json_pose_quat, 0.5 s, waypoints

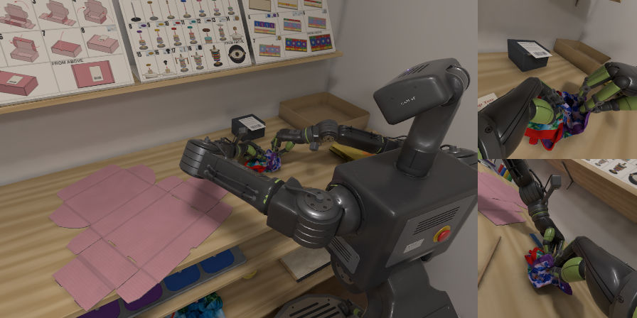R 538 7 823, 30 29 -91, 66 63 42, 0, tips 16 37 125, 23 49 125, 2 48 126, -13 47 122, -27 49 109. L 573 39 790, -31 -76 -57, -93 38 0, 0, tips 16 -41 123, 24 -52 126, 6 -49 123, -9 -37 59, -21 -38 54. Base. Camera -291 546 1466, 75 -34 -57, -40 -91 2
{"right": {"position": [0.538, 0.007, 0.823], "rotation": [0.082, 0.384, 0.898, 0.198], "gripper": 0.000, "thumb": [0.016, 0.037, 0.125], "index": [0.023, 0.049, 0.125], "middle": [0.002, 0.048, 0.126], "ring": [-0.013, 0.047, 0.122], "little": [-0.027, 0.049, 0.109]}, "left": {"position": [0.573, 0.039, 0.790], "rotation": [0.384, 0.493, -0.736, 0.259], "gripper": 0.000, "thumb": [0.016, -0.041, 0.123], "index": [0.024, -0.052, 0.126], "middle": [0.006, -0.049, 0.123], "ring": [-0.009, -0.037, 0.059], "little": [-0.021, -0.038, 0.054]}, "base": [0.000, 0.000, 0.000]}

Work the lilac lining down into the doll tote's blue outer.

{"right": {"position": [0.554, 0.026, 0.824], "rotation": [0.089, 0.385, 0.894, 0.211], "thumb": [0.018, 0.070, 0.111], "index": [0.019, 0.033, 0.118], "middle": [0.004, 0.040, 0.121]}, "left": {"position": [0.576, 0.041, 0.780], "thumb": [0.021, -0.081, 0.099], "index": [0.017, -0.029, 0.114], "middle": [0.004, -0.032, 0.113], "ring": [-0.010, -0.038, 0.058], "little": [-0.020, -0.038, 0.054]}}
